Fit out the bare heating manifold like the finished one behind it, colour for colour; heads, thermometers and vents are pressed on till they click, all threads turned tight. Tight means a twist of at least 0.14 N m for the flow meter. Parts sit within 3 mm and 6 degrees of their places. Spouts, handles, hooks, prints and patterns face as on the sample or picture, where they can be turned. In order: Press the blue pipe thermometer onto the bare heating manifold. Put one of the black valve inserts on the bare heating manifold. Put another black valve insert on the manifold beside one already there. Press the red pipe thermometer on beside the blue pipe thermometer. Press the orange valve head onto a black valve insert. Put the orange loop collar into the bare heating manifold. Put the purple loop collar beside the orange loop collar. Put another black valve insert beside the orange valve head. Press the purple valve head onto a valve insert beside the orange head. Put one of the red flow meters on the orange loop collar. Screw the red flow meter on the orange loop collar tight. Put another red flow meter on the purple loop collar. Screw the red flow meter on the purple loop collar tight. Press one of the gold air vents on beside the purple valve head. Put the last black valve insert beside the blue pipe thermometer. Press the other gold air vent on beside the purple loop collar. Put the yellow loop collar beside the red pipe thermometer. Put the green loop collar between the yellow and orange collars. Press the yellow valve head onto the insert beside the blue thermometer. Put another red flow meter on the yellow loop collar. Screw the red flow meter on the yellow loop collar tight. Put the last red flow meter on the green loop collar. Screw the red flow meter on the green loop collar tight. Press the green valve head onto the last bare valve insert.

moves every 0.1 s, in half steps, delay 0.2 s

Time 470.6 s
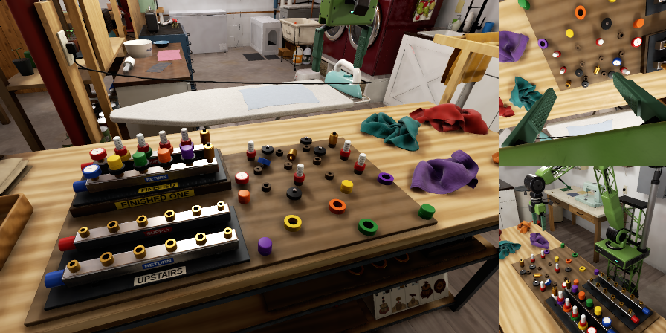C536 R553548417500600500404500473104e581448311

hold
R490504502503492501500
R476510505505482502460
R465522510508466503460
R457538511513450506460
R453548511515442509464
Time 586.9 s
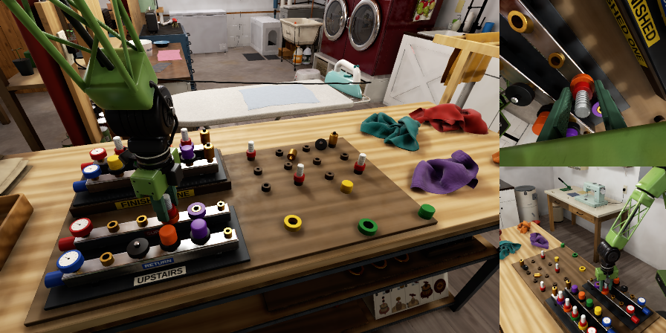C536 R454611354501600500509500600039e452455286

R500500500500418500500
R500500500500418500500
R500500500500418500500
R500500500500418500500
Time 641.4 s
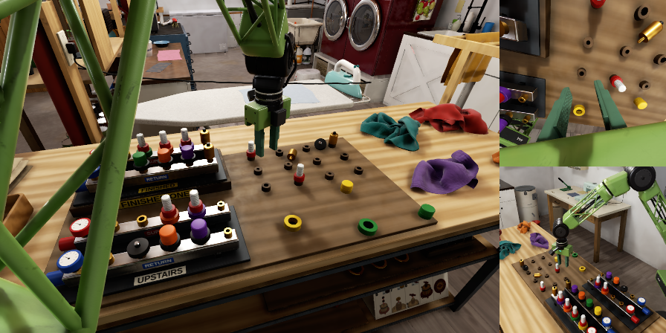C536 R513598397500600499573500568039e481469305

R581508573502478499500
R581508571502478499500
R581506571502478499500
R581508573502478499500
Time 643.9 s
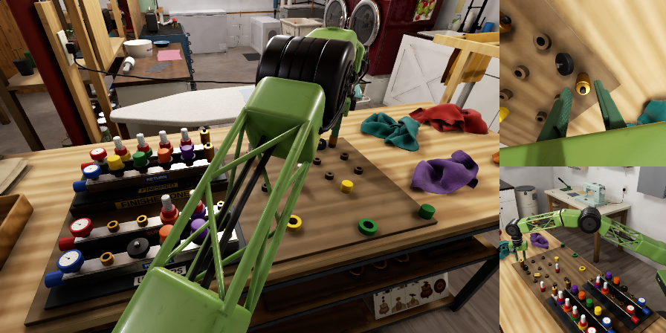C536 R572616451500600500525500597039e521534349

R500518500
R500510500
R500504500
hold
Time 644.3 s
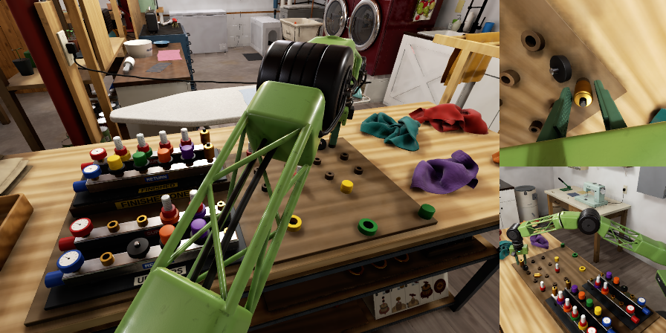C536 R572622451500600500525500597039e521536350

R500500500500500500477
hold
hold
hold
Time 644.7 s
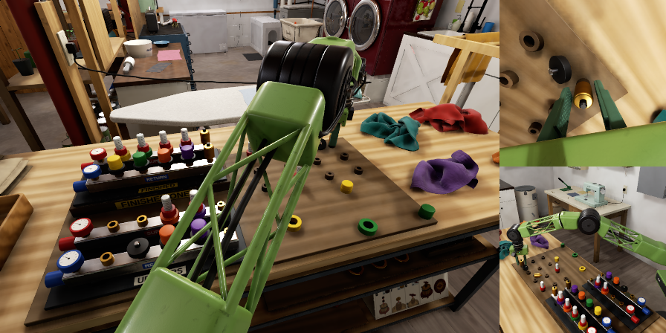C536 R572623451500600500525500597036e521536350

hold
hold
R500488500
R500470500
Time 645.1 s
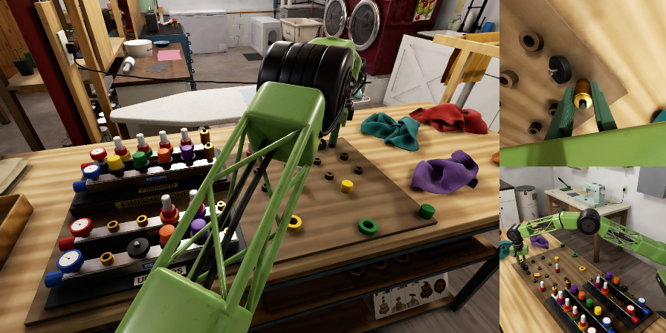C536 R572623451500600500525500597026e521536350

R492446490
R478430472
R460430449
R447448433
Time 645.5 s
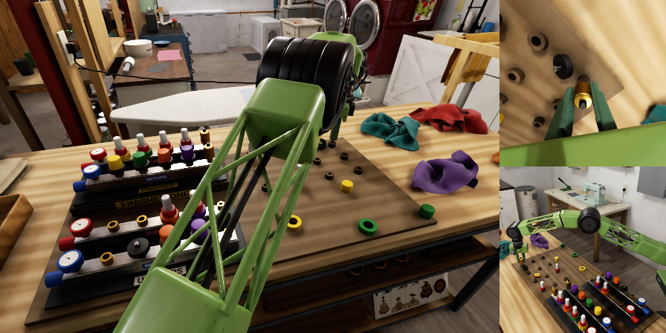C536 R572617450500600500525500597026e521533349

R438468422
R436480416
R434486412
R434492412
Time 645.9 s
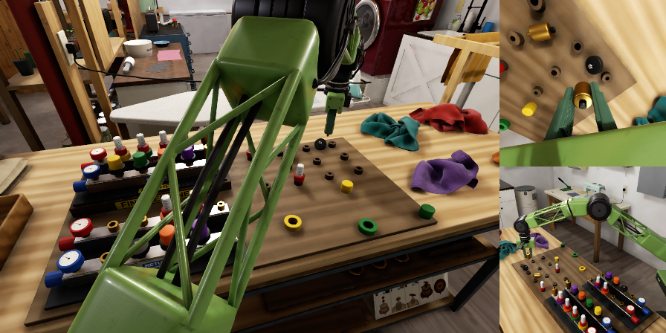C536 R561606437500600500525500597026e512510337

R432492413
R432490413
R432490413
R432492413
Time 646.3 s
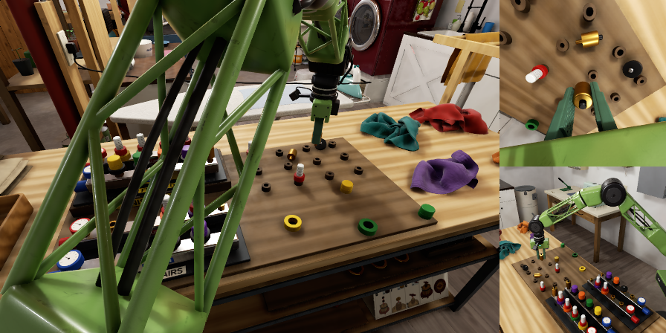C536 R547604418500600500525500597026e503490323

R432492413
R435492414
R435492414
R432492413
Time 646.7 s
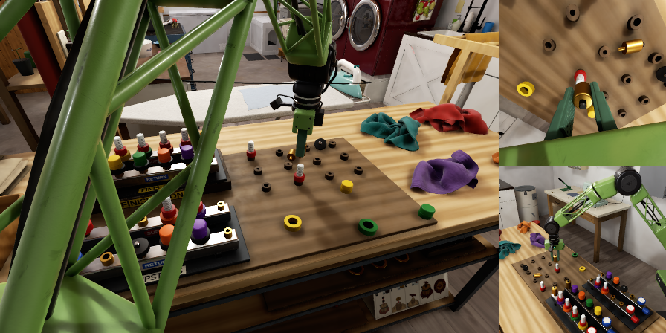C536 R532602399500600500525500597026e494475310

R432492413
R432492413
R433492415
R432490413
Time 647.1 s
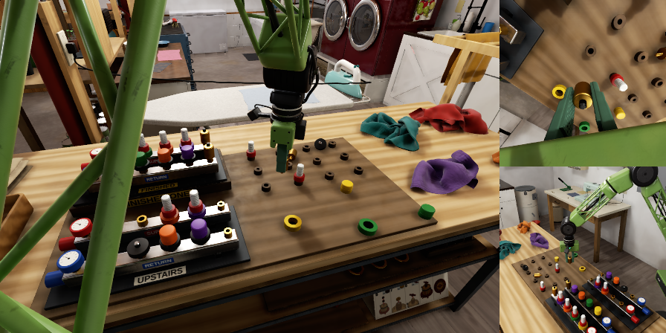C536 R518601380500600500525500597026e485464297

R434492412
R432494413
R433496415
R436502416
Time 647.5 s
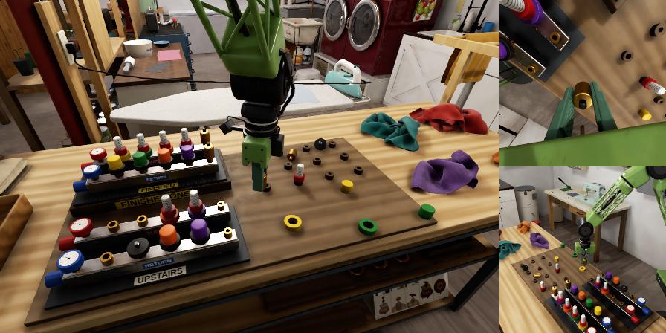C536 R503599361500600500525500597026e476455283

R446512431
R469528461
R488532486
R497522497
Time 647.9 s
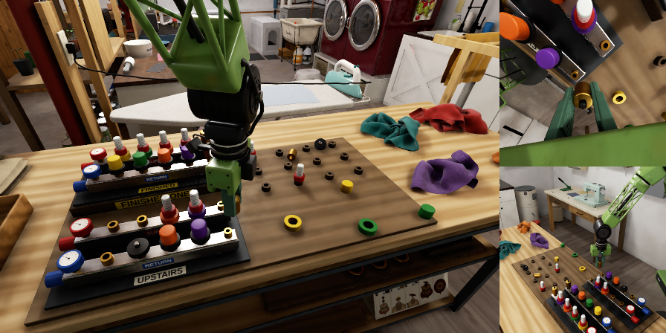C536 R489601342500600500525500597026e468449272

R499508498
R500504500
hold
R500500500
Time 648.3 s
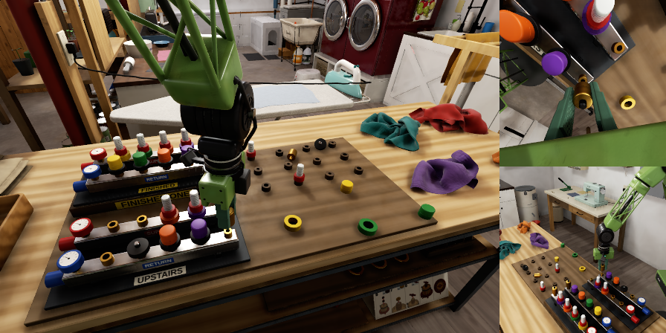C536 R488605341500600500525500597026e469450274

hold
hold
R498506501
R497514503
R497516503
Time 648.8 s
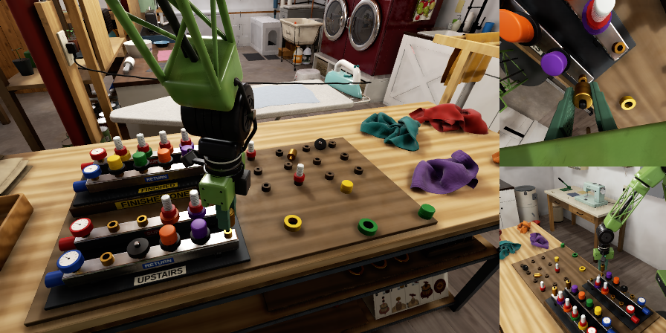C536 R488605341500600500525500597026e469450274

R498514501
R500514500
R500516500
R500516500
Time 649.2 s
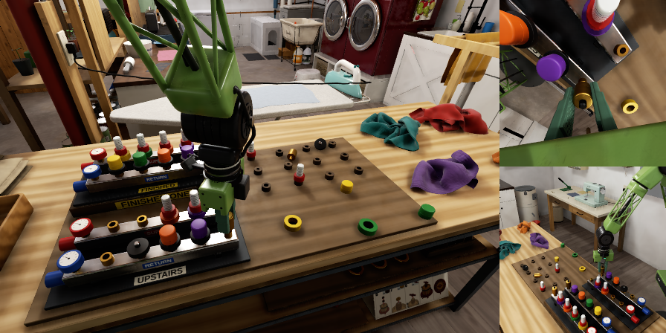C536 R488609342500600500525500597026e470452278

R500516500
R500518500
R498520501
hold
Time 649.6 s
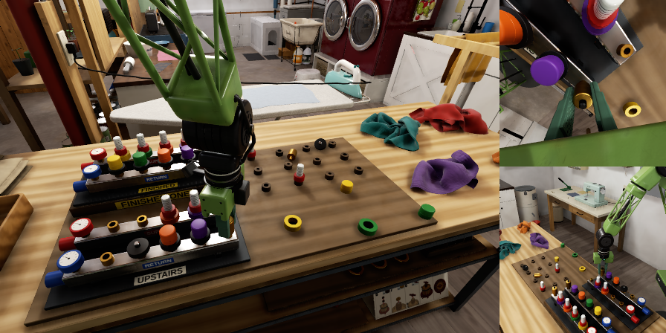C536 R488612342500600500525500597026e470453279

hold
R500514500
R500508500
R500506500
R500504500500500500510
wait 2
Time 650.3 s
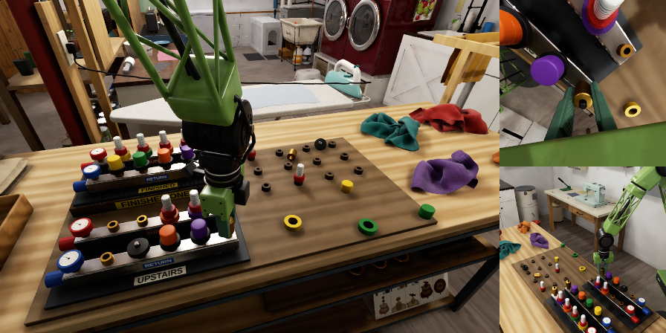C536 R488612342500600500525500597026e470453279

hold
R500498500
R500484500
R500466500
R500448500
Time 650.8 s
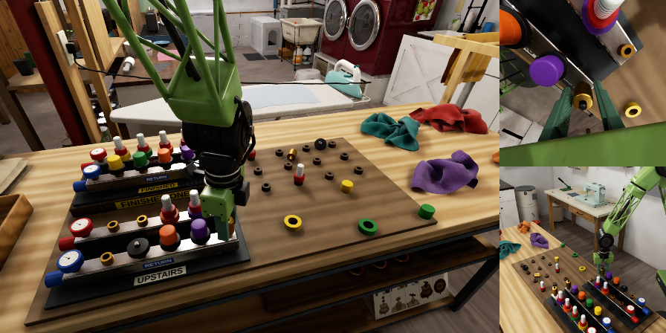C536 R488612342500600500525500597036e470453280

R503442507500498500517
R524454533500488500500
R547474567500476500500
R561494586500468500500
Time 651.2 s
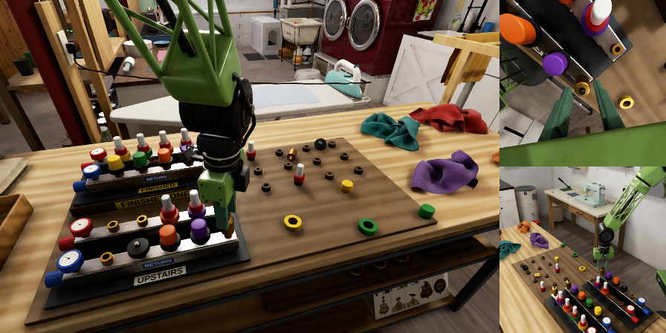C536 R489601343500600500524500597039e468449272

R562502589500464500500
R563508591500462500500
R563512591500462500500
R564510588502464499500
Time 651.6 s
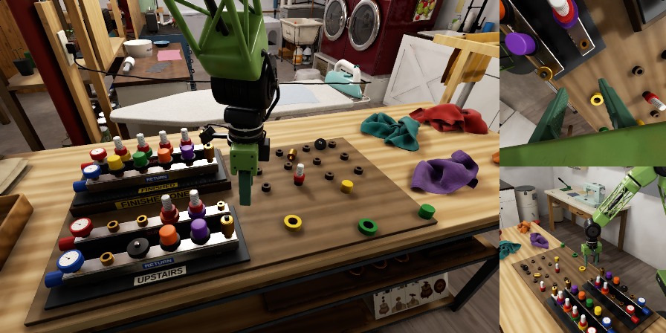C536 R500599358500600500503500600053e474454281

R564510588502464499500
R564510588502462499500
R564510588502462499500
R562510589502462499500
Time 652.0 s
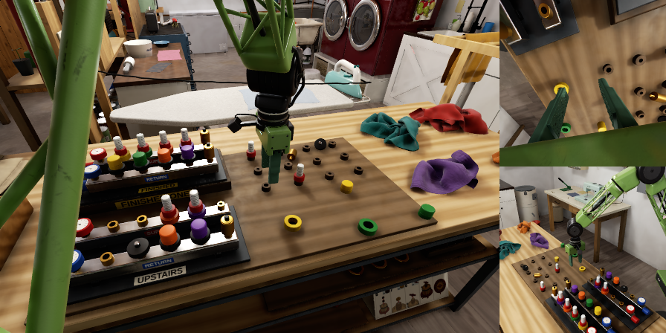C536 R513601378500600500475500597053e482463296

R562510589500462500500
R562510589500464500500
R562512589502464499500
R562510589502462499500
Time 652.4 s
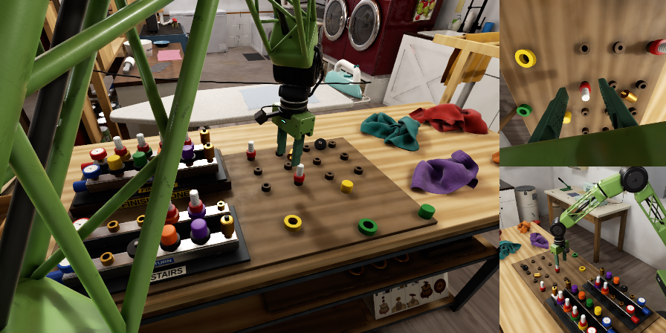C536 R527603397500600500448500586053e491474309

R562510589502462499500
R563510591502464499500
R564512588502464499500
R564512588502462499500
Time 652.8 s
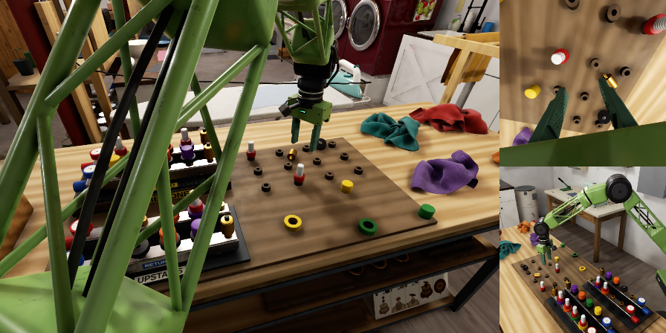C536 R540605417500600500427500568053e500488323

R562512589502464499500
R559518586500468500500
R552528576500474500500
R534534547502484499500
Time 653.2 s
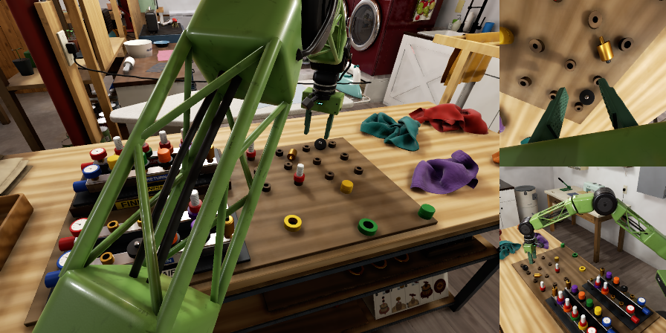C536 R554607436500600500411500545053e508507337

R515532520
R502522504
R499516503
hold
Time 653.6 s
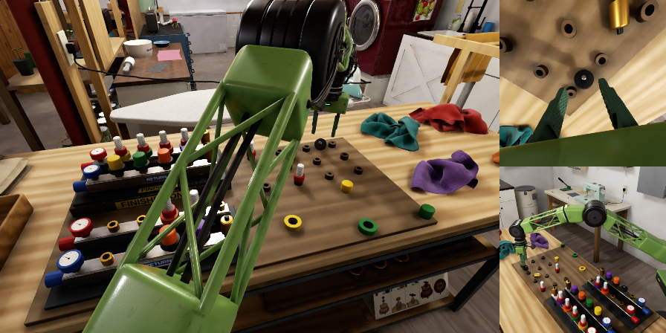C536 R562613447499600500406499533053e514523345

hold
R500506500500512500500
R498512501500524500500
R496524502500528500500
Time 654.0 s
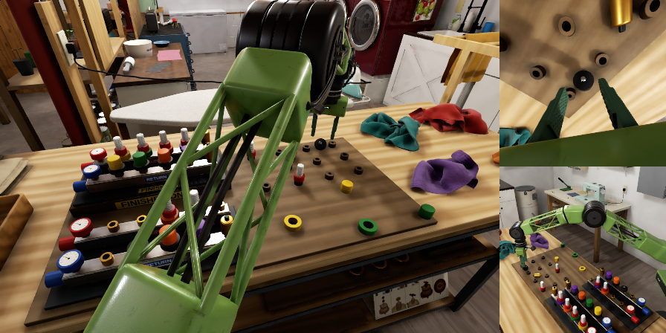C536 R562615447500600500406500533053e514523346

R496532502499526498500
R498536501499516498500
R500532500
R500522500
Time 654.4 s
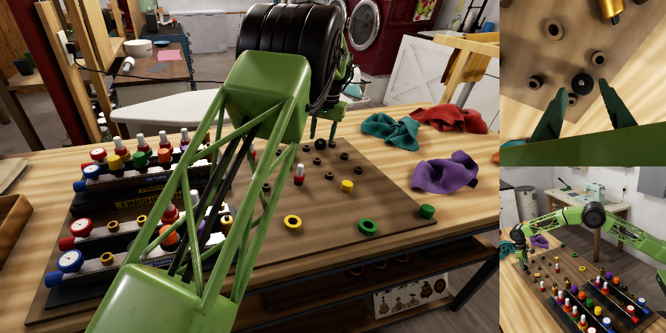C536 R561620447500600500414500550053e514524347

R500514500
hold
hold
R500500500501500502476
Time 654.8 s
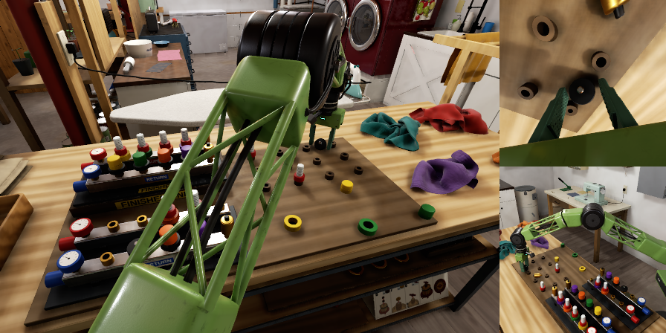C536 R561625447500600500415500552053e514526348

hold
R500500500500500500500
hold
hold
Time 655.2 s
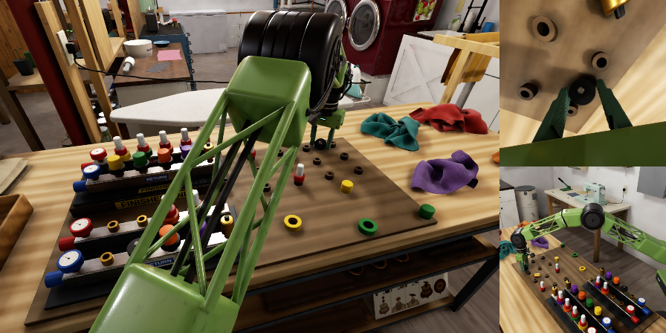C536 R561625447500600500415500552040e515526348

hold
R500498500
R500492500
R497480499
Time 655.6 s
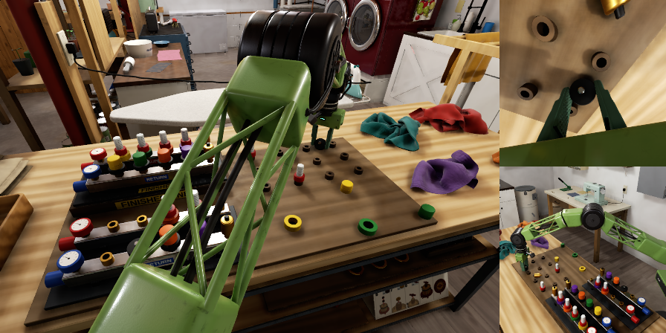C536 R561625447500600500415500552039e514526348

R486456486496500502500
R472436473494502502500
R450438451493504505500
R433450436490504506500
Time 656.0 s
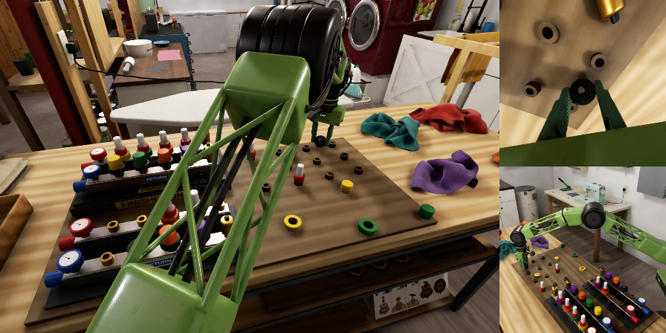C536 R560620446500600499415500552039e513523346

R423464428488504507500
R420476425488504507500
R418482421489504509500
R416484422489504509500
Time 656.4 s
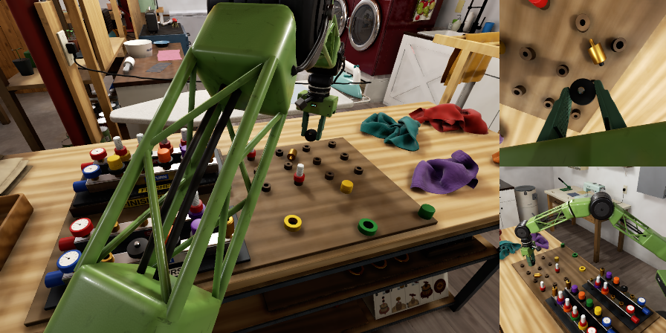C536 R547609434496600493416500555039e506508338

R419484423489504509500
R419484423488504507500
R416484422488504507500
R416484422489504509500
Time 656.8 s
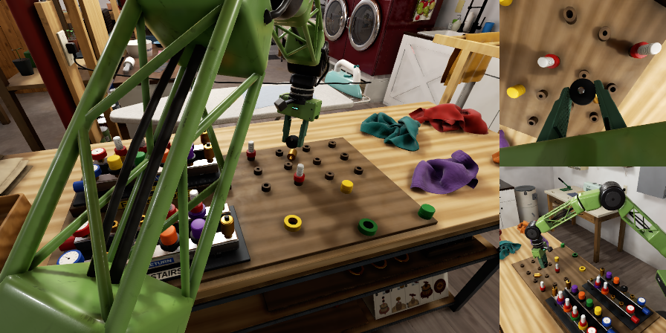C536 R529606417490598486418500557039e497493329

R419484423489504509500
R419484423489504509500
R415484422489504509500
R416482422489504509500
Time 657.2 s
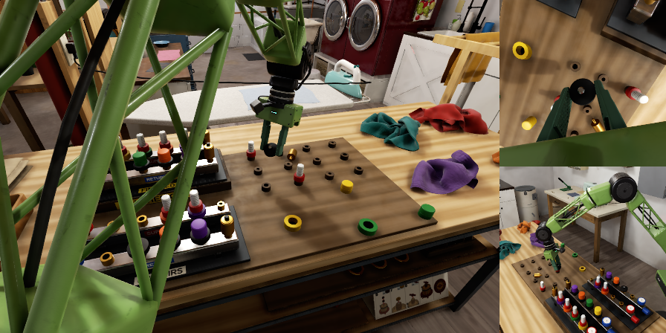C536 R511602400484596479420500560039e489482320

R417484424489504509500
R417484424489504509500
R419484423489504509500
R417484424489504509500
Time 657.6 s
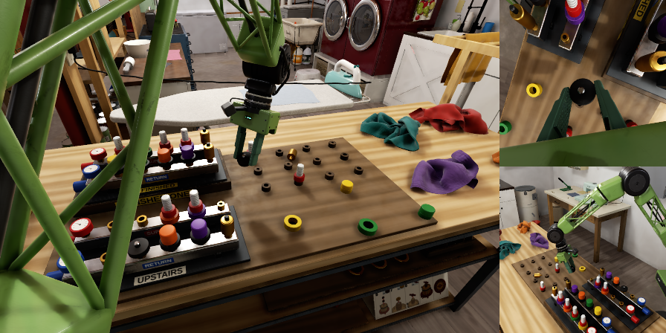C536 R493599384478593472422500562039e480473311

R417482424489504509500
R418482425490504508500
R417482424490504508500
R417484424489504511500
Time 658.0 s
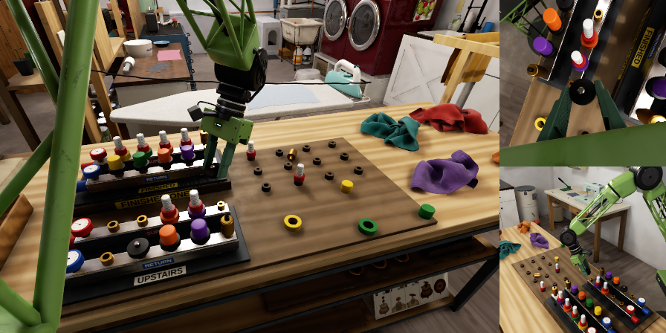C536 R476595367471589466423500564039e473465302

R417484424489504511500
R418484425489504509500
R417484424490504508500
R417490424491504510500
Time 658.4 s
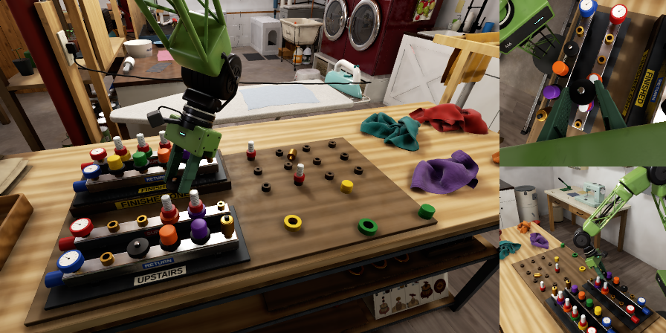C536 R458592350465585461425500567039e465459293

R417500424489504511500
R419514429489504511500
R433540441490504508500
R449562454494504507500
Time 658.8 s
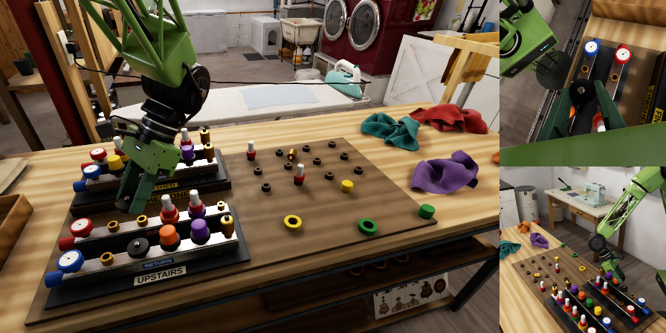C536 R440590334458580456427500569039e458454285

R471566477
R490552491498500501500
R500530500
R501516502
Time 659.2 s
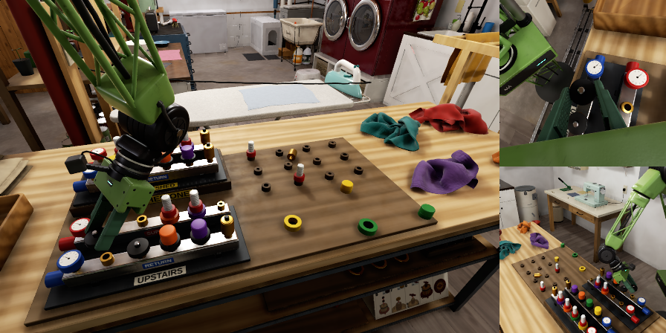C536 R429602323453575453429500570039e455458292

hold
R500502500
hold
hold
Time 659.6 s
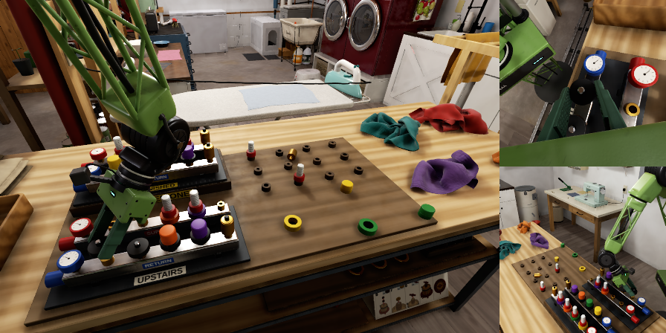C536 R429605324454575453429500570039e455459294

R500506500
R498512501501500502500
R498514501
R500514500
R500514500
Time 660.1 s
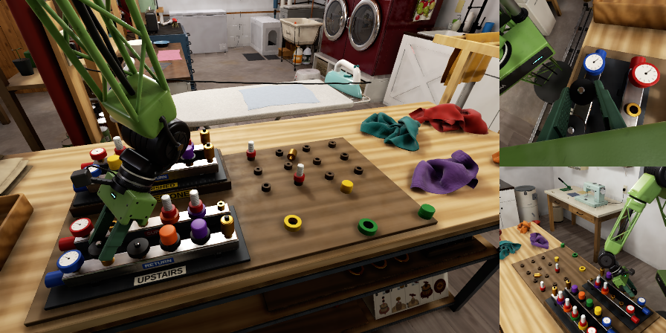C536 R429607324453575453429500570039e455459296

R500516500
R500518500
R500520500
R498522501
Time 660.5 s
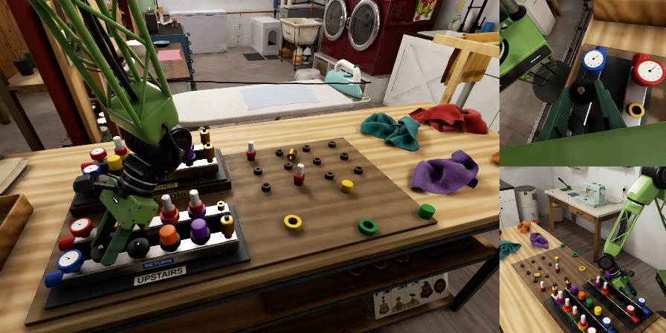C536 R429610324453575453429500570039e455461298

R498522501
hold
R498518501
hold
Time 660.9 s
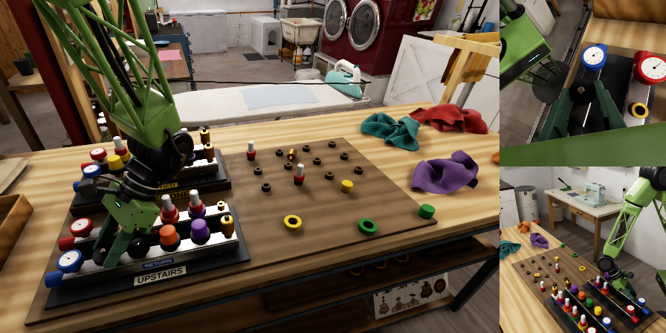C536 R429612324453574453429499570039e456462300

hold
R500512500
R500508500
R500506500
R500506500501500497511
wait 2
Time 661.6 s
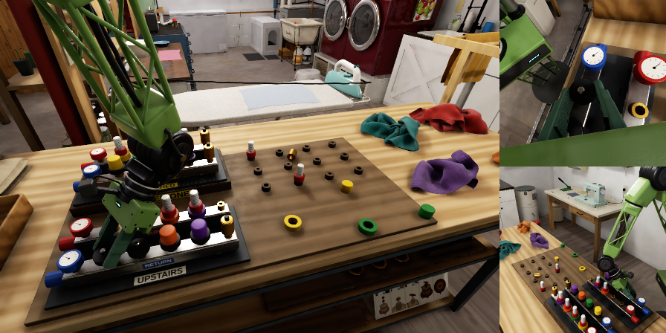C536 R429612324453574453429499570039e456462300

hold
R501494502
R501464502
R503432503500500500486
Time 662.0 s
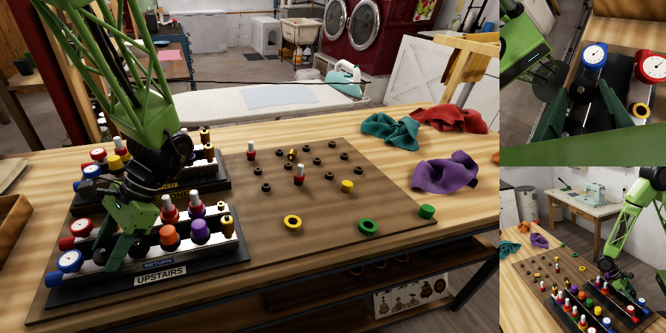C536 R429612324453575453429500570050e455462300

R515414511502498499500
R531418528503494497500
R553438550505492496500
R568466567505490496500
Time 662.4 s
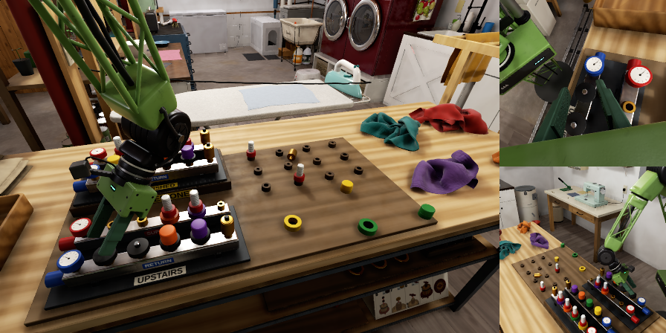C536 R430600325454575453428500570039e455457290

R577492579504490494500
R579504578506490493500
R579512578507490495500
R579518578507490495500
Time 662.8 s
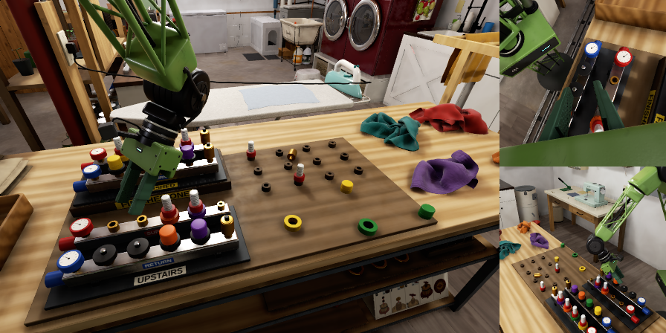C536 R443591338460579453424500565036e460457290

R580522580507492495500
R581520577507490495500
R582520579507490495500
R578520581507490495500
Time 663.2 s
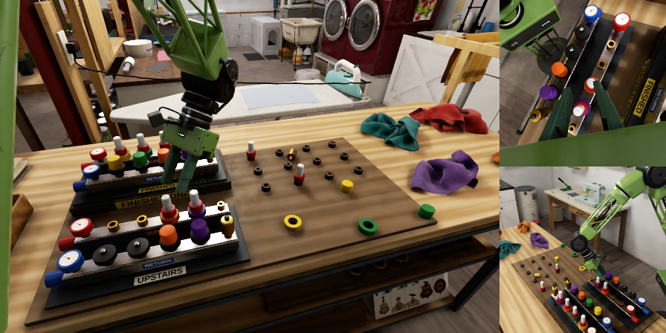C536 R462594357466583455419499559036e469465303

R580522580507490495500
R579522578509490494500
R580520580509492494500
R580520580509490494500
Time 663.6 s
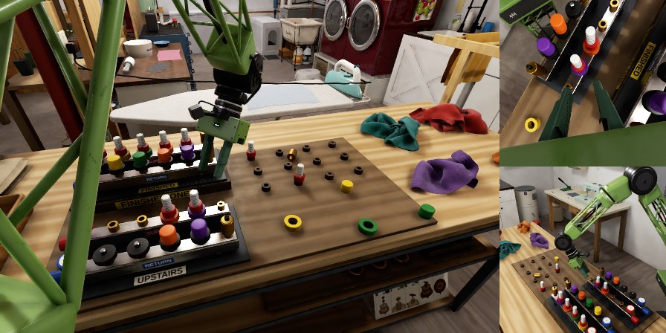C536 R477597372472585456415499553036e474472312

R580522580507490495500
R579520578507490495500
R580520580509490494500
R578520581509490496500
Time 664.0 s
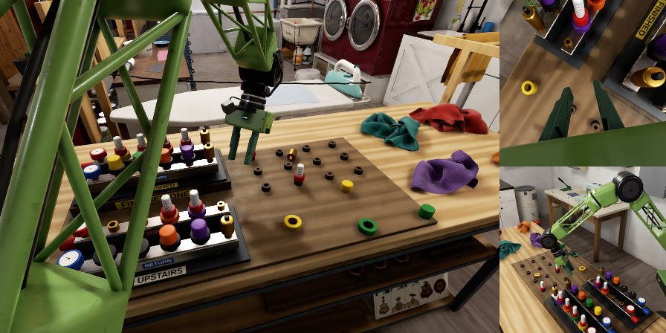C536 R494601389478588459412500547036e482482322

R580520580507490497500
R580522580507490497500
R580522580509490496500
R579522578509492496500
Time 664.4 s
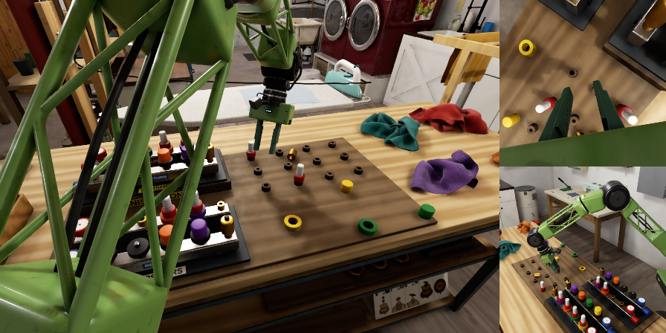C536 R513605408483591463408500540036e492497335

R576530575507492497500
R566536566506492498500
R541538542
R518536518
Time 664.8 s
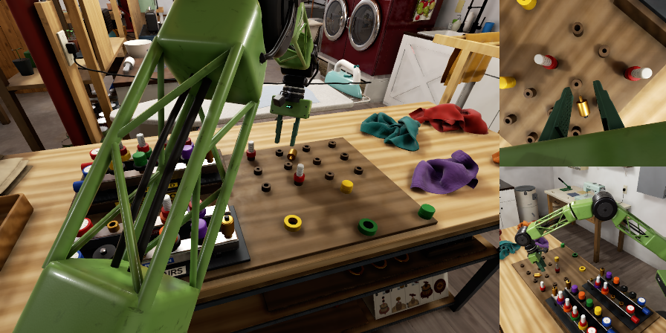C536 R527609423487593467406499535036e499509342

R504526505
R503518501
hold
R500502500
